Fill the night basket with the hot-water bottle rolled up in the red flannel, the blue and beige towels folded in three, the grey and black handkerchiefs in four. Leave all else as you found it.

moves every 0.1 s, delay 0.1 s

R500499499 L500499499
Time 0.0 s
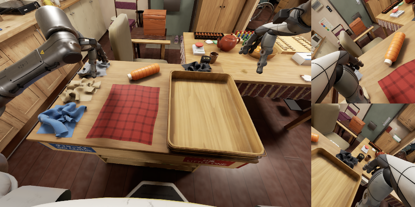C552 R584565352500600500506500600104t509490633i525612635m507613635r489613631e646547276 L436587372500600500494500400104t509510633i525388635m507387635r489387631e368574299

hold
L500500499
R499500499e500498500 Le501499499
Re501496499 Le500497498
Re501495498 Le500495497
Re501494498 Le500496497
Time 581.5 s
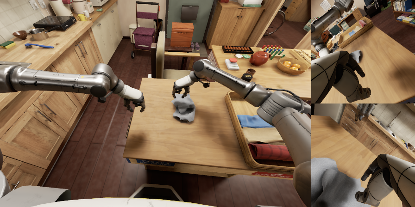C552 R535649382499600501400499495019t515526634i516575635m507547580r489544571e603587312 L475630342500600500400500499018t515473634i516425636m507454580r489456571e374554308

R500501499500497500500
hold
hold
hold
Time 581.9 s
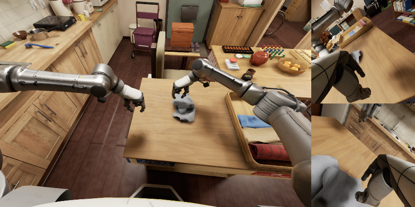C552 R535650383498600500400498491019t515526634i516575635m507547580r489544571e602587312 L475630342500600500400500499018t515473634i516425636m507454580r489456571e374554308

R500501499
R499503499
R499505499
R499506499
R499508499
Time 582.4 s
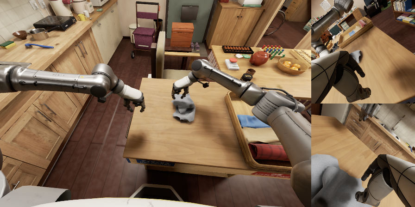C552 R534652383498600500400498491019t515526634i516575635m507547580r489544571e601588312 L475630342500600500400500499018t515473634i516425636m507454580r489456571e374554308

R500509499
R500508499500499500500
R499506499
R499504499
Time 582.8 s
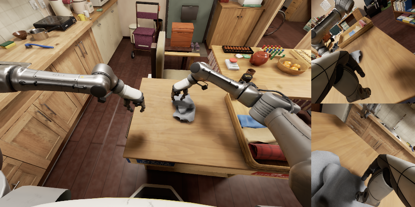C552 R534656383498600500400498490019t515526634i516575635m507547580r489544571e599590312 L475630342500600500400500499018t515473634i516425636m507454580r489456571e373554308

R500502499
hold
R500500498
hold
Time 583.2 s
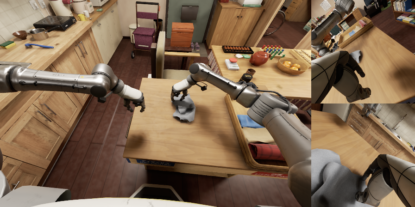C552 R534657383499600500400499490019t515526634i516575635m507547580r489544571e598590312 L475630342500600500400500499018t515473634i516425636m507454580r489456571e374554308

hold
Rt500502500
Rt501505500i500496500
hold
Rt501504500i500496500
Rt500504500i500496500
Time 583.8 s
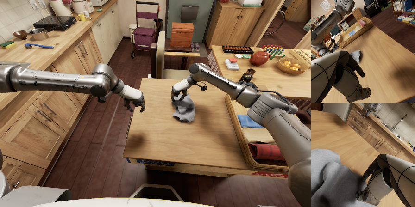C552 R534657383499600500400499490014t515530634i516572635m507547580r489544571e598590312 L475630342500600500400500499018t515473634i516425636m507454580r489456571e374554308

R500501499i500496500
Rt500504500i500496500
R500502499t501504500i501496500
Rt501504500i501496500
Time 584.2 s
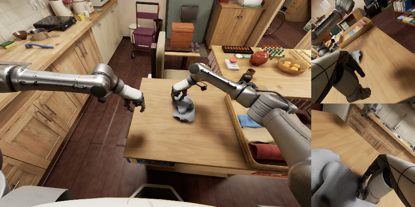C552 R534657383499600500400499490009t516532634i517567635m507547580r489544571e598590313 L475630342500600500400500499018t515473634i516425636m507454580r489456571e374554309

Rt501505500i501496500
Rt501505500i500496500
Rt501505500i500495500
Rt501506500i500494500
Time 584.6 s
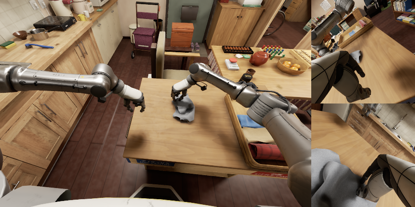C552 R534657383499600500400499490004t516535635i517564636m507547580r489544571e598590313 L475630342500600500400500499018t515473634i516425636m507454580r489456571e374554309

Rt501502500i501493500
Rt500501499i501492499
Ri501492498
R500502498i501493498
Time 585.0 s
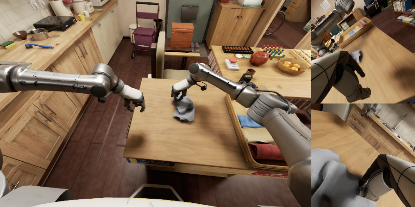C552 R534657383499600500400499490000t516536634i518556636m507547580r489544571e598590313 L475630342500600500400500499018t515473634i516425636m507454580r489456571e374554309

Rt501509498i501493498
Rt502523492i503482491m500500497r500500497
Rt504535485i506471483
Rt505537482i507467480m500500496r500500497
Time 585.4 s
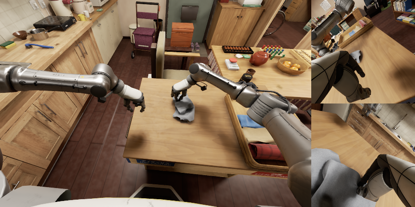C552 R534657383499600500400499490000t517539634i520552635m507547578r489544569e598590313 L475630342500600500400500499018t515473634i516425636m507454580r489456571e374554309

Rt504536482m500500497r500500497
R501502498t505537482m500500497r500500497
Rt505538482i507468480m500500497r500500497
Rt505538482m500500497r500501497
